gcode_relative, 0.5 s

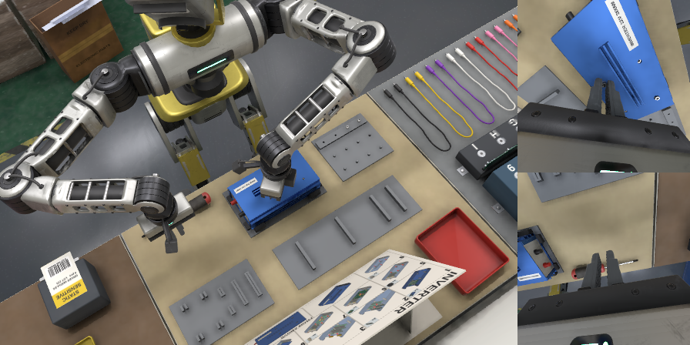R 368 -250 120, 0 0 -100, 5 -100 0, 11. L 380 12 76, -1 -1 -100, -72 70 0, 8. Base. Camera 835 -209 1155, -43 17 -89, 48 87 -7

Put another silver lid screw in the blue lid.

T2 G91 G1 X-0.1 Y0.3 Z-3.7 A0.2 B-0.4 C-22.9 S0.5
